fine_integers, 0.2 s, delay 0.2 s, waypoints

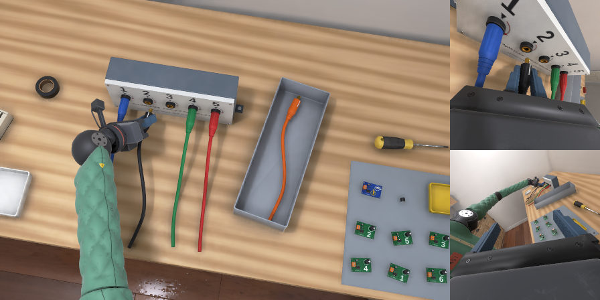R 549 -93 338, -4 99 -11, 95 0 -30, 110. L 712 952 78, 71 -35 -61, 5 -84 55, 21. Camera 252 672 1280, 33 5 -94, 22 -98 2
54870,-9263,33791,-14068,-10706,-9059,11000,71168,95206,7822,24107,3631,9813,2095

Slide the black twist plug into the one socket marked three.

54833,-9294,33795,-14054,-10707,-9075,11000,71569,91189,7822,23667,4013,11230,990
